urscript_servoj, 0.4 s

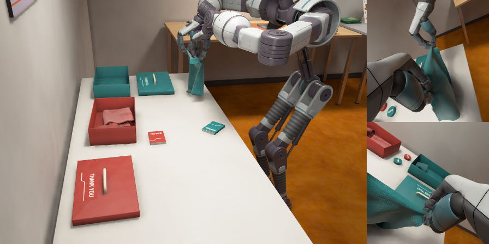R joints 84 83 -61 144 52 -80 73, 519 -322 227, -1 0 -100, 98 -19 -1, 0, tips 22 50 152, 31 68 154, 6 63 152. L joints 112 38 -87 126 77 -55 19, 528 -87 248, 1 -3 -100, -30 95 -3, 3, tips 22 -51 151, 30 -72 153, 6 -76 155. Torso joints 465. Base. Camera 1205 1530 789, -30 -83 -47, -94 33 2
servoj([1.4612, 1.4513, -1.0598, 2.5076, 0.9097, -1.4004, 1.2695]) # right
rq_move(255) # right
set_thumb([0.022, 0.050, 0.152]) # right
set_index([0.031, 0.068, 0.154]) # right
set_middle([0.006, 0.063, 0.152]) # right
servoj([1.9516, 0.6566, -1.5184, 2.2047, 1.3437, -0.9682, 0.3373]) # left
rq_move(248) # left
set_thumb([0.022, -0.051, 0.151]) # left
set_index([0.030, -0.072, 0.153]) # left
set_middle([0.006, -0.076, 0.155]) # left
set_torso([0.465])
set_base([0.000, 0.000, 0.0000])

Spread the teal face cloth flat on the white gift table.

servoj([1.4755, 1.4320, -1.0494, 2.4987, 0.9351, -1.4253, 1.2576]) # right
set_thumb([0.023, 0.061, 0.148]) # right
set_index([0.030, 0.056, 0.150]) # right
set_middle([0.006, 0.064, 0.152]) # right
servoj([1.9580, 0.6643, -1.5157, 2.2049, 1.3445, -0.9777, 0.3456]) # left
rq_move(255) # left
set_thumb([0.023, -0.059, 0.147]) # left
set_index([0.029, -0.065, 0.151]) # left
set_middle([0.006, -0.069, 0.152]) # left
set_base([0.000, 0.000, 0.0003])
